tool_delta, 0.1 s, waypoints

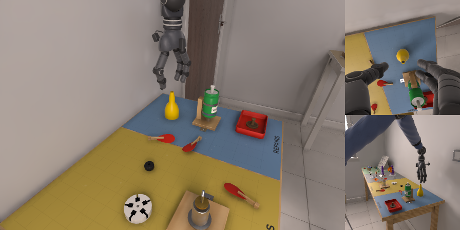R 0 277 679, 0 100 1, 66 -1 75, 71, tips 0 -48 176, 15 46 178, -15 46 178. Base. Camera 436, 0 54 84, 100 -1 0

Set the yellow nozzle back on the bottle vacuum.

R500500539500500500501t500500500i500500500m500500500 B499500500
